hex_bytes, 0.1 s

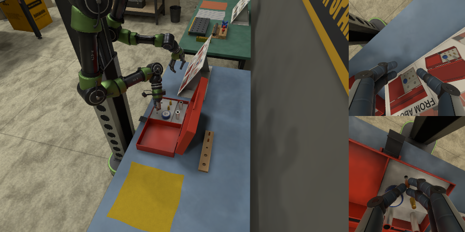R -101 859 860, -4 100 6, -24 -7 97, 0, tips 0 -9 146, 12 11 148, -12 5 145. L 21 829 1212, 0 100 0, 84 0 54, 40, tips 0 29 145, 12 -28 147, -12 -28 147. Base. Camera 947, 0 74 68, 100 0 0

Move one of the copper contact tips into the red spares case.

8037FC842800800800FFF800800800800800800800800800800800800800800800AF4800800800800800800800800800800800800
